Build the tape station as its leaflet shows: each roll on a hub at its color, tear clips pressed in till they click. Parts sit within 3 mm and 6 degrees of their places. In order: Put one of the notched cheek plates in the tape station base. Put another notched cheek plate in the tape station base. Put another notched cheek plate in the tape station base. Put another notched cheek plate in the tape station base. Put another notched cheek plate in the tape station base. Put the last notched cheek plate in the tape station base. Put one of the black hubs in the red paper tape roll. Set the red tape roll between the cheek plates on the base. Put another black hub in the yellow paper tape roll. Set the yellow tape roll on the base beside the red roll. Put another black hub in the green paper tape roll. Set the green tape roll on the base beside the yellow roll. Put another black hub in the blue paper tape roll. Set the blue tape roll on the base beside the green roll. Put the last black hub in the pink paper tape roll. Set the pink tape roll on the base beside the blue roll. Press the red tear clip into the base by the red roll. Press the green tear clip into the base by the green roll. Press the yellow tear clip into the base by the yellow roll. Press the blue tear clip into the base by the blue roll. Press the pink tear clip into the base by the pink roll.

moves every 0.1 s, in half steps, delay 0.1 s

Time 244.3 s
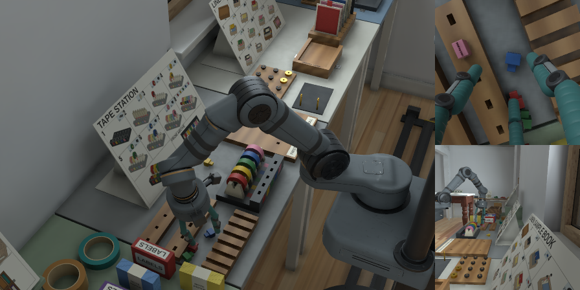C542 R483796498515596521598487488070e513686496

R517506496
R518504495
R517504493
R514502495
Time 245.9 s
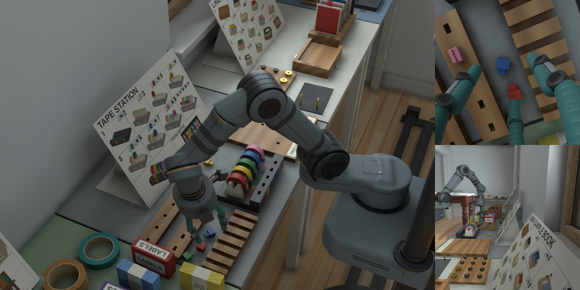C542 R487790497516596522598487486070e518682496

R497496495505524507500
R495500493507532510500
R495500493507534510500
R495500493508534509500
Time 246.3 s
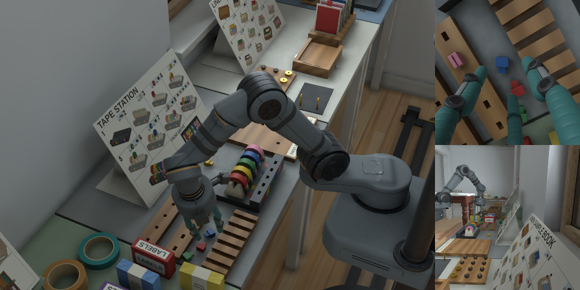C542 R486790495516596523594493467046e518682494

R495500493508534509500
R494500492507532510500
R495500493507532510500
R495500493507534510500
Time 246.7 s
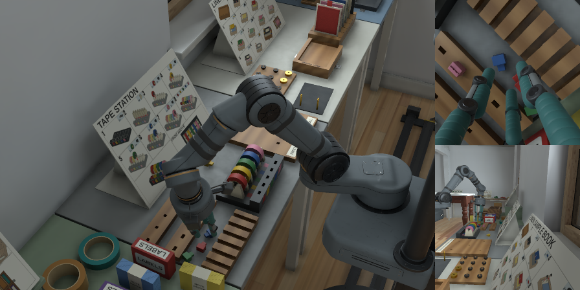C542 R485790494515596525583501444035e517683492

R494500492507534510500
R494500492508534509500
R495502493508532509500
R495508493507530510500
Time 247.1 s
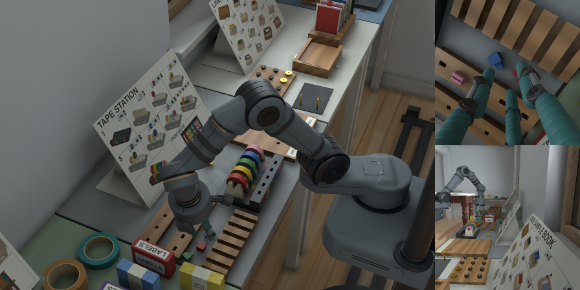C542 R484790492515595527565511425035e516684490

R497526495505522507500
R499538498502510503500
R500526500
hold
